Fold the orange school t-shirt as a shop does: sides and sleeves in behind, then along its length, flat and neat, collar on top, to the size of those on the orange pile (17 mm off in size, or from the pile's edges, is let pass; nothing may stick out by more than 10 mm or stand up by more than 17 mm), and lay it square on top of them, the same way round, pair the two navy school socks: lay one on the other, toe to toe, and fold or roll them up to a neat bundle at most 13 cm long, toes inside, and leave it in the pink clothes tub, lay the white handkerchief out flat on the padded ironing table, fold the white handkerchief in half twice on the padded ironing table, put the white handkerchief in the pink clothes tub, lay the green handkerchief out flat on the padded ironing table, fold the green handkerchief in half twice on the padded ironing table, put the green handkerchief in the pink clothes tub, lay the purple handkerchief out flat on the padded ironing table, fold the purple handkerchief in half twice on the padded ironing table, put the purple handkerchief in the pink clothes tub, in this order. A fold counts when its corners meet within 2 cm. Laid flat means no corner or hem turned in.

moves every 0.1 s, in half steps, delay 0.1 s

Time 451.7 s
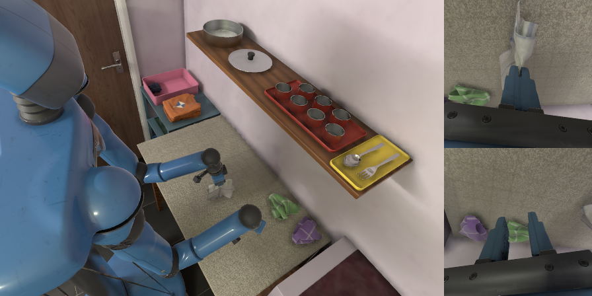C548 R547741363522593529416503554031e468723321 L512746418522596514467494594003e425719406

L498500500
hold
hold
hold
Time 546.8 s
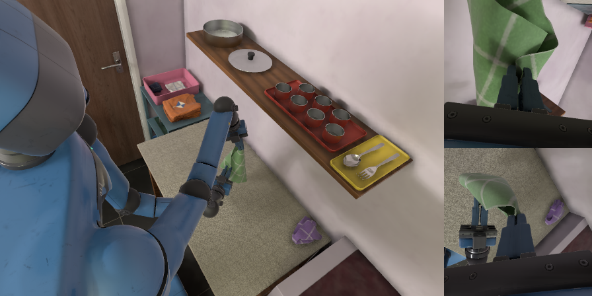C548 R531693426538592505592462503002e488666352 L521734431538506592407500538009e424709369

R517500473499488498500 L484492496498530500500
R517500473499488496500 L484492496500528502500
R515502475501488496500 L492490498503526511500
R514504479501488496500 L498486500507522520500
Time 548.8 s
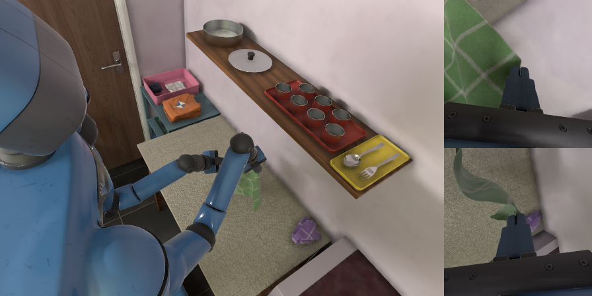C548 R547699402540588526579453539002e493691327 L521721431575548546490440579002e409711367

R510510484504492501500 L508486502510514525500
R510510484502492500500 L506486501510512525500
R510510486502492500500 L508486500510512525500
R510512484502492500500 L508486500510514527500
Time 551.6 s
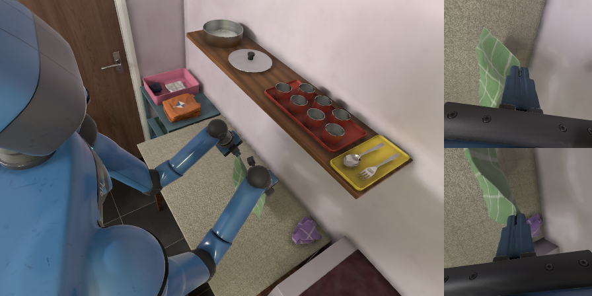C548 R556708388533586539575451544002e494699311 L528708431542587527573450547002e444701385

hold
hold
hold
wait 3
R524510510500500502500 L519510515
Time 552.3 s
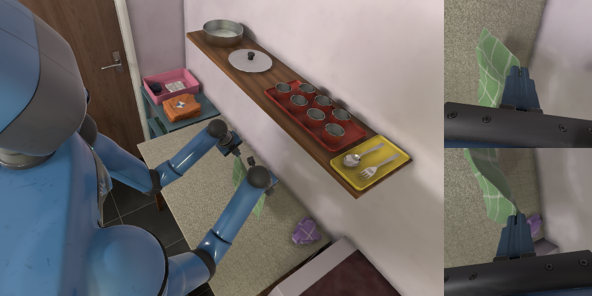C548 R556708388533586539575451544002e494699311 L528708431542587527573450547002e444701385

R548520522 L542520531500500502500
R557524529498500501500 L550524537
R557526529 L550524537500500502500
R555524528498500500500 L548524537500500502500
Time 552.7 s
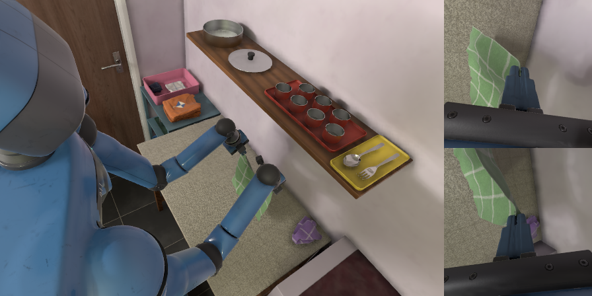C548 R566712393532587538576453545002e499696315 L537712438541587527573451547002e449698388

R551520525 L546520537498500501500
R551520525498500500500 L545520534
R550520523 L544520532500500500500
R531510514 L526512521
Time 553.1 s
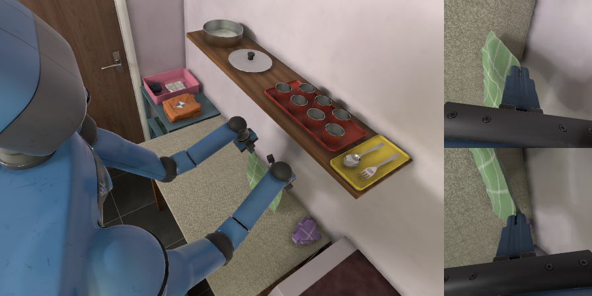C548 R578718399531588537576454545002e506689320 L547718446540588525574453548002e457692394

L508502508
L500498500500500500500
hold
hold
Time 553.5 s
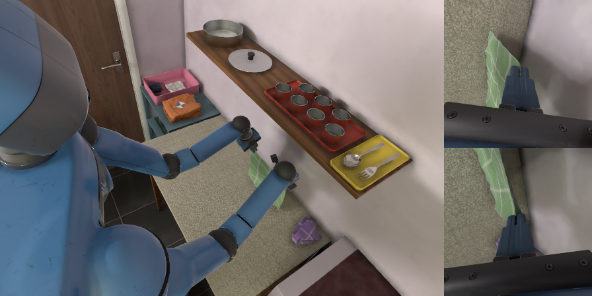C548 R580719400532587537576453545002e509687322 L550719448539588525574453548002e460690395

hold
hold
R501502502
hold
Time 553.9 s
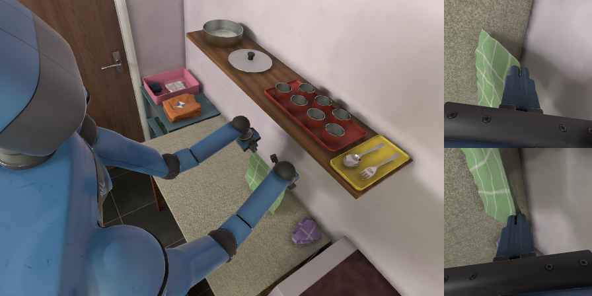C548 R580719400532587537576453545002e509687322 L550719448539588525574453548002e460690395

hold
R500498500
hold
hold
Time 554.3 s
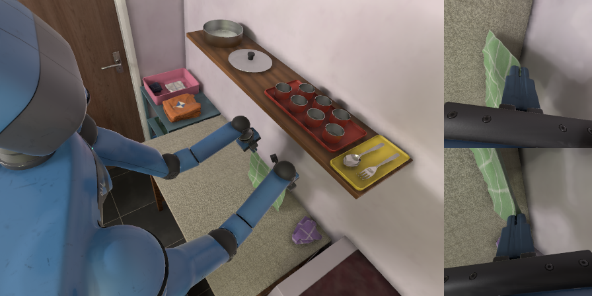C548 R580719401532587537576453545002e509686322 L550719448539588525574453548002e460690395

hold
hold
hold
hold
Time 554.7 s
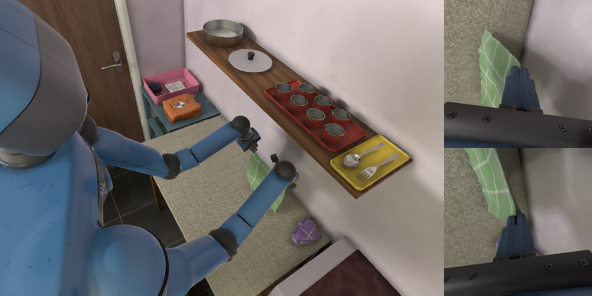C548 R580719401532587537576453545002e509686322 L550719448539588525574453548002e460690395

hold
hold
hold
hold
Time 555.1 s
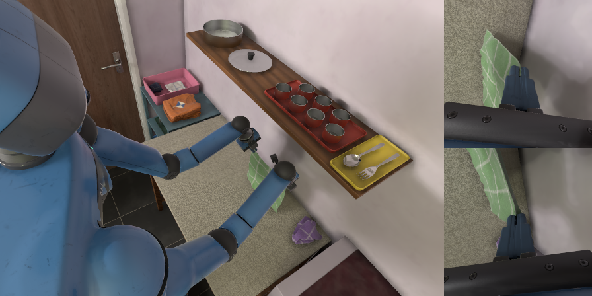C548 R580719401532587537576453545002e509686322 L550719448539588525574453548002e460690395

hold
R497502497 L497500497
R479512486501500496500 L479512486503500497500
R461522474503500495500 L461524474503500495500
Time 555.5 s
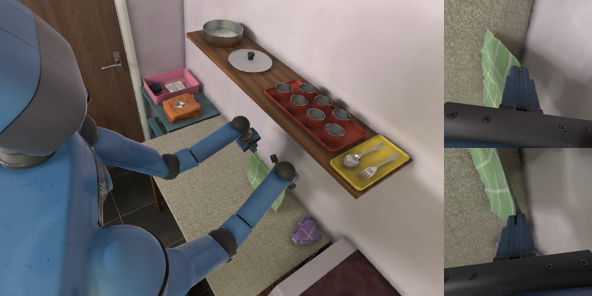C548 R579720399533587537576452545002e507689320 L548720446540588526574452548002e457692394

R456522470503500495500 L456522470503500495500
R457516473 L457516473
R461516476500500498500 L461516476502500499500
R465518477500500498500 L465518477502500499500
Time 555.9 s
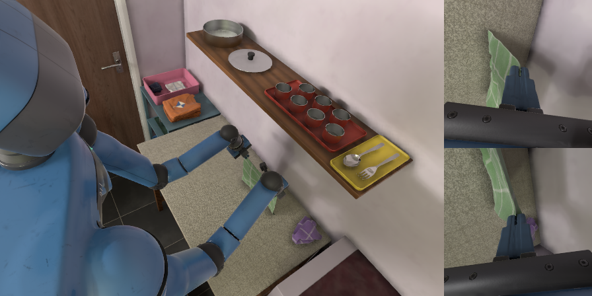C548 R569724393535585539574449544002e498697313 L538724440543586528572449547002e447699388

R467522477502500499500 L467520477500500498500
R467524477502500499500 L466522479500500498500
R465524477500500498500 L467524477500500498500
R465522477501500496500 L465524477502500499500
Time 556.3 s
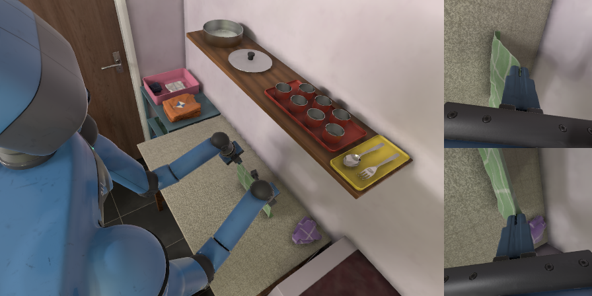C548 R563729389536584540573448543002e493701307 L532729436544585529571448546002e440703384

R466522479 L465524477503500497500
R466524479502500499500 L467524477
R463530476503502497500 L465530477500500498500
R461536474 L461534476503500497500
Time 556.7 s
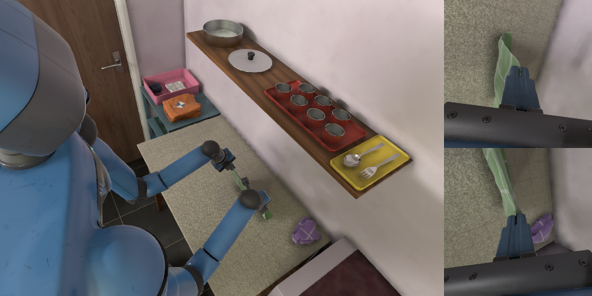C548 R555734384538583541573446542002e486705300 L524734431546584530570445546002e431707379

R459536473503500497500 L459536473503500497500
R459534473503500497500 L459534473503500497500
R459534473503500497500 L459536473503500497500
R459536473503500497500 L459538473501500496500
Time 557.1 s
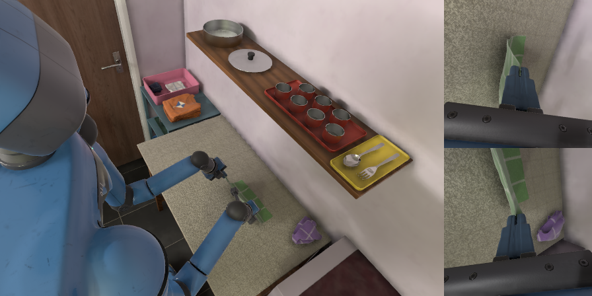C548 R545743377541581542571443541002e475709288 L514743424548582532569442544002e416710370

R461540476503500495500 L461538476501500494500
R463542476503500495500 L463540476503500495500
R463542476503500495500 L463542476503500495500
R465542475503500495500 L463542476503500495500
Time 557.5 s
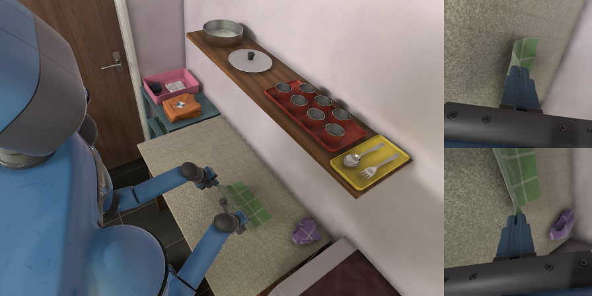C548 R537751372544579544569439539002e470710280 L507751419551579533567439543002e406710366

R463542476503500495500 L463542474503500495500
R463542476503500495500 L463542476503500495500
R466540479503500497500 L466540479503500495500
R472536481503500497500 L470536480503500495500
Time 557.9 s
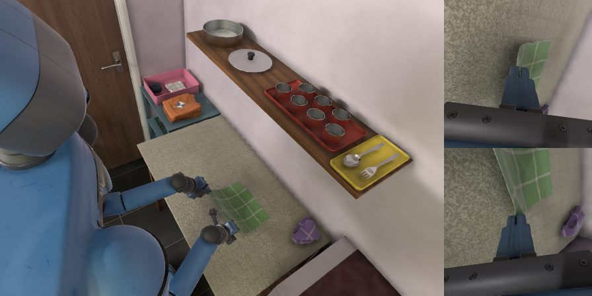C548 R528762366547575546567435538002e463710269 L498762413555576535563435542002e393709360

R473534483503500495500 L472536481503502495500
R473534483503500495500 L473534483503502495500
R472534481503500495500 L473534483503500497500
R473534483503500495500 L473534483503500497500
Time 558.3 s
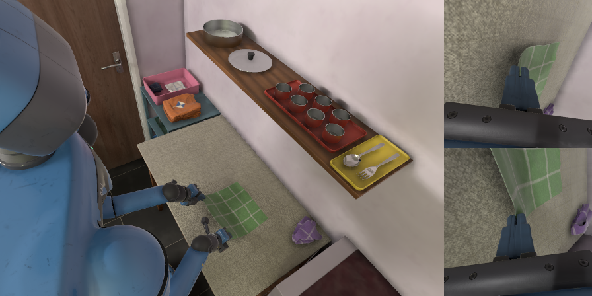C548 R523769363550573548564432536002e462710265 L492769410557573537562432540002e388708358

R477532484503500497500 L477530484503500495500
R479528486503500497500 L479526486503500495500
R479526486503502497500 L479526486503500497500
R480522489503500497500 L481524487
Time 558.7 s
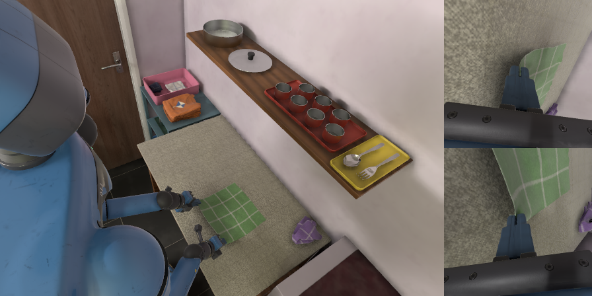C548 R518776359552570549562430534002e461709260 L487775407560570539559429538002e383706357

R489514493 L489514493500500498500
hold
R500500498
hold
hold
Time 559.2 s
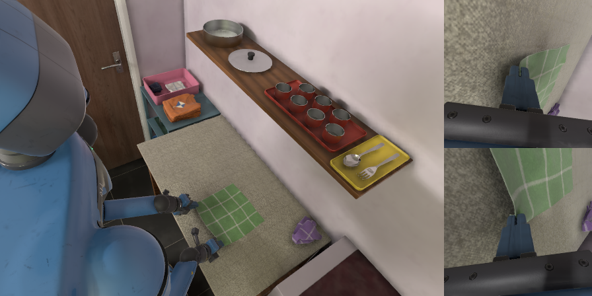C548 R516778358553569550561429534002e461708258 L485778405560570539558428538002e381706357

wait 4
R499498498500502500510 L498498500500500500507
R497498497500502500514 L499498498500500500514
R496498499 L499498498
R498496500500498500516 L496496499500500500508
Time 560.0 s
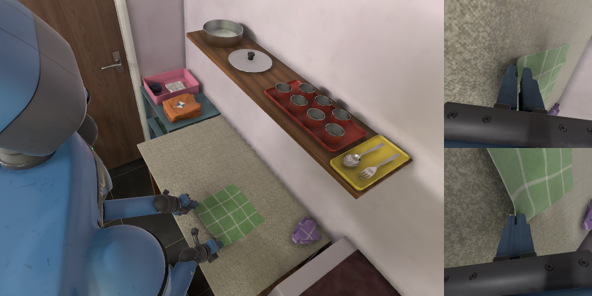C548 R516778358553569549562429533002e461708258 L485778405560570539558428538016e381705357

R493490494 L491490496
R488484489 L487486493
R486482488 L486484490
R488484489 L486482490
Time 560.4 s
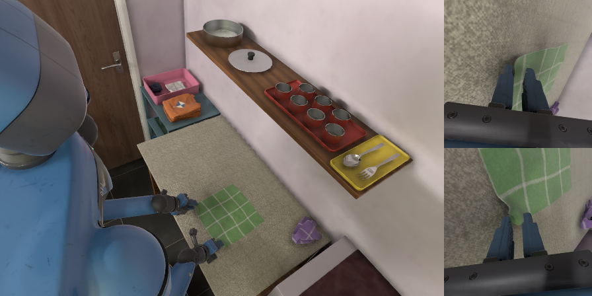C548 R514775356553569550561429534018e461708256 L483775404560570539558428538018e378705356

R488484489 L486482490
R490482489498500500503 L489482493500500500503
R497478495488494497500 L496478499498498501500
R507472504481488495500 L507472506493496504500
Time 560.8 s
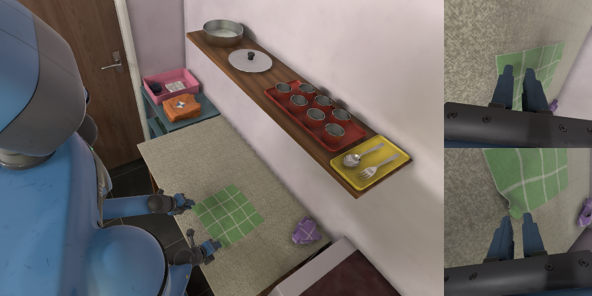C548 R511772354553570549561429536018e460707252 L480771402560570539559429538018e374703355

R515468508477486492500 L510470511492496506500
R515470508477486492500 L511468513492496506500
R513470507477488494500 L509470513492496506500
R513468505477488494500 L510470511493496504500
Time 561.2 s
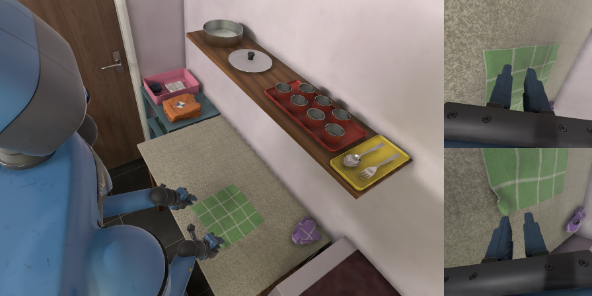C548 R514765355552575542553434553021e460708254 L482764404556575536560434544021e376704355

R513468505475486494500 L510468511493496504500
R513468507477486494503 L510468511492494506503
R513476507481480493500 L510478511491492504500
R510484509483474494504 L512486509491488502504
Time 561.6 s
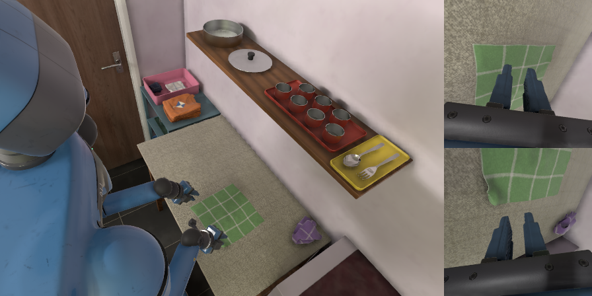C548 R517758357551579534542442570021e462709260 L484758407551579534561439551021e380705355

R510488509483472494500 L511488507492486500500
R510488509483470494500 L511486507492488500500
R510488511485470494500 L511488507491488502500
R510488509484472496500 L511488507491488502500
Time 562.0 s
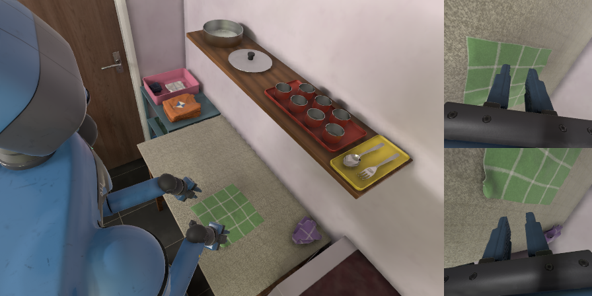C548 R519755359547581535522451584025e462709263 L487755408548581533556443560025e385707357

R508488508483470496500 L511488507490488499500
R510488509485470494504 L511488507490486499504
R510488509485472494500 L513488505491486502500
R508488508483472494505 L513488505491488502505
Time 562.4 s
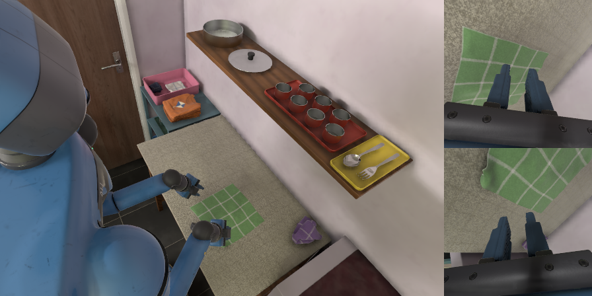C548 R521753360542583535500461592025e463710267 L489752410544584532549448570025e390708359

R508486508483470494500 L511488507492488500500
R510488509485470494500 L511488507492488500506
R510488509484470496500 L511486507491488502500
R508488508483472496503 L511488507491488502500
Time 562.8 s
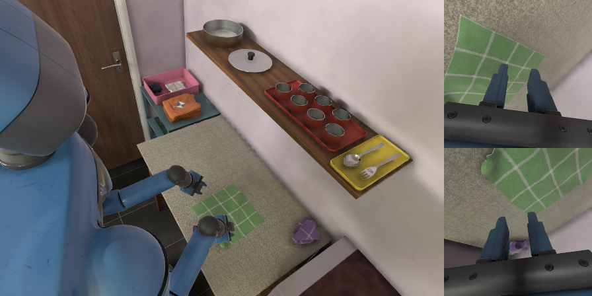C548 R523750362538586534477473594030e465710271 L492750411541586530543453577031e395709361

R508488508485472494500 L511488507492488500500
R511488507485470494500 L511488505492488500503
R511488507485470494500 L511486505491486502500
R510486509485472494500 L511488507491486502500
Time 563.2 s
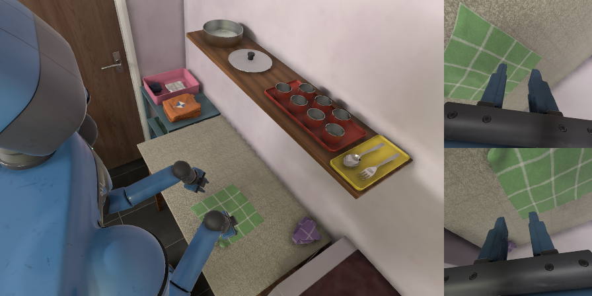C548 R526747364535588532455486588033e467711276 L494747413537588528535459584034e400710363

R510488509483472496500 L513488507492488500500
R510488509483470496503 L511488507490488499500
R511488507485470494500 L511488507489488501500
R509488506485472494505 L511488505491488502504
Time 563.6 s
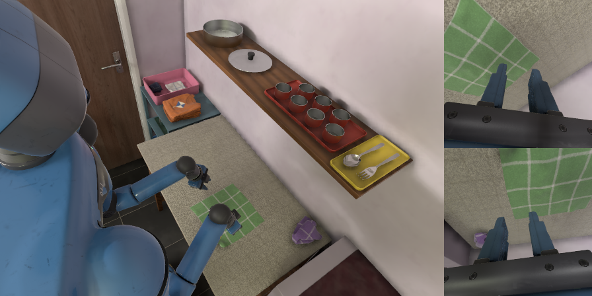C548 R528745366531591528436499576033e470710282 L497744414534591525526465590034e406710366

R509486506483472494500 L511486505492488500500
R511486507483472494500 L511486505492488500505
R511488507485472494500 L511488505491486502500
R511488507484470496500 L513488507491486502500
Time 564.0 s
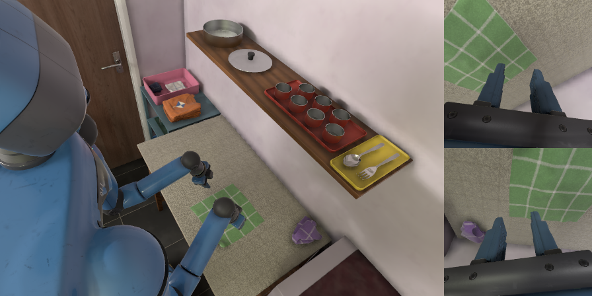C548 R530742368530592523421511560038e473710287 L499742415531592522518472594039e411710368

R510486509484470496500 L511488507492488500500
R511488507485474494503 L511488505492490500500
R505492503491484496500 L505492503494494500500
hold
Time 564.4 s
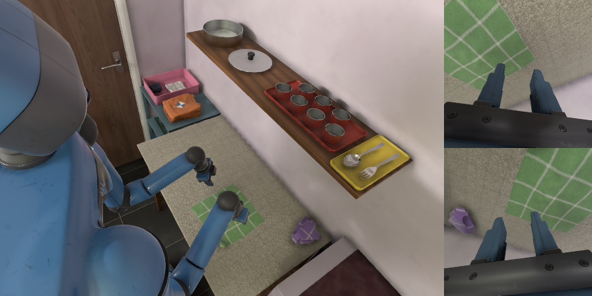C548 R532739369529594519411520540038e476709292 L502739417529594519510478597039e417710371

hold
hold
R500500500
hold
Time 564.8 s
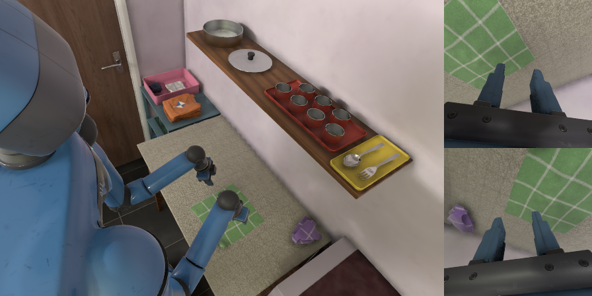C548 R532739369529594519410520539041e477709293 L501739417529594518509478597039e417710371

hold
hold
hold
R486516497497498505491 L492508492501512504500
R475534494494496509483 L484516483500526508500
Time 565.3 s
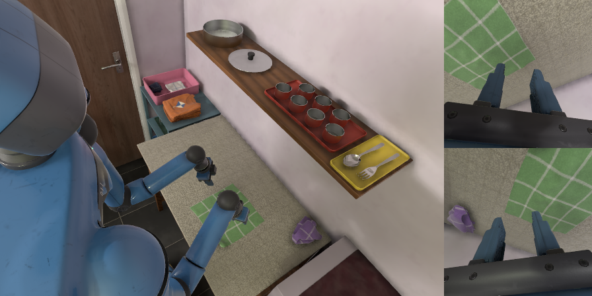C548 R532740369529594519410519539041e477709293 L501739417529594518511478597039e417710371

R471540491491496510500 L480520482499530510500
R469540490491496510475 L477520484499530510500
R469540490491496510500 L477520484499532510500
R471540491491496512480 L480520482499532510500
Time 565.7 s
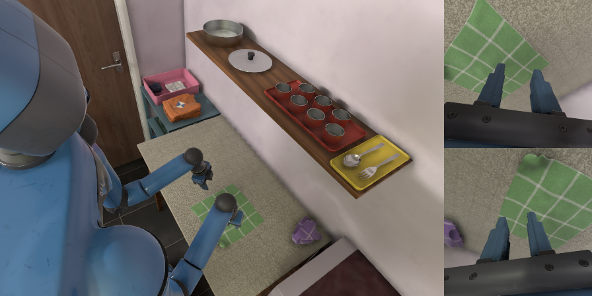C548 R525749367521597513408515535022e476709291 L497744413525596511534480592039e415710370

R471540493493494513500 L480520482499530510500
R471540493493494511493 L477520484500530508500
R469538490491496510500 L477518484500530508500
R471534491491496510500 L479516484499528510500
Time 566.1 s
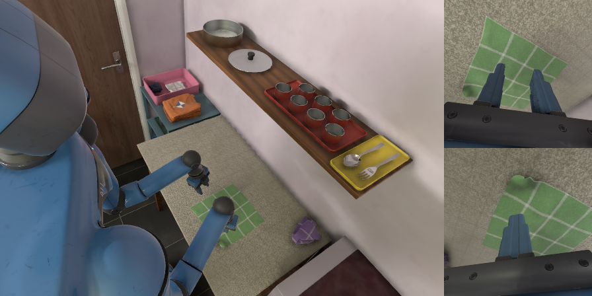C548 R519758365512599508405509531000e475709291 L492748409520598506557483581039e412710369

R483522496 L488510491499518506500
L497504497500506502500
hold
hold
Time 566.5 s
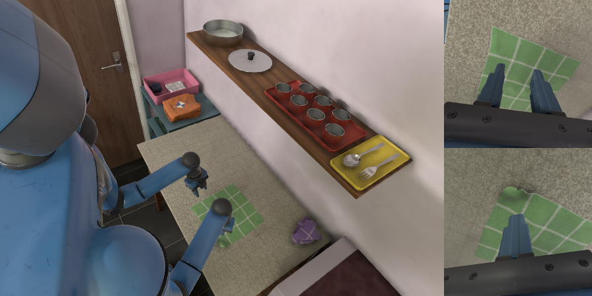C548 R516762365508600505405506529000e475709291 L490750407517598504566486574039e411710368

R499506487515498500500
R498512475530494497500
R496514468536494495500
R496512468537494493500
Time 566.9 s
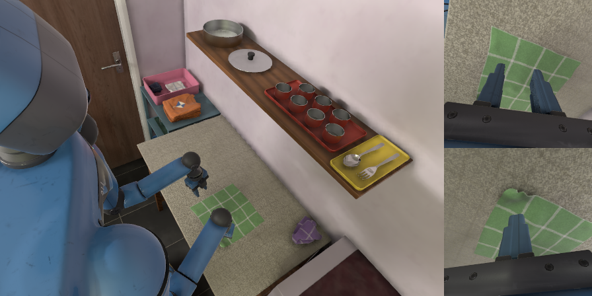C548 R516764361509598519404504527000e471710283 L490751408517599504566486574039e411710368

R496512468534492494500
R495512470534492494500
R495512472536494495500
R497510472533496494500
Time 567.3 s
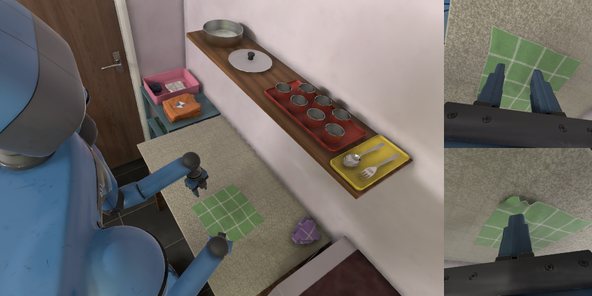C548 R515766354511588546403501522000e460710267 L490750407517598504566486574039e411710368

R498506483519498497500
hold
R500500500
hold
